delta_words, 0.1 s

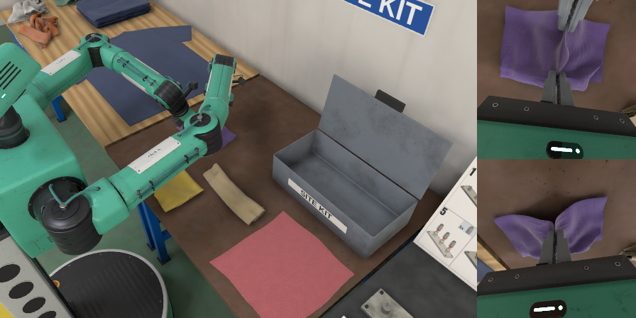R -107 955 1149, -20 96 -18, 66 0 -75, 3. L -175 953 1093, 30 92 26, 66 0 -75, 4. Base. Camera 1012, -1 71 70, 100 2 0

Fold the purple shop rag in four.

R up 6 open 2 L up 7 tipaway 0 close 4 B500500500
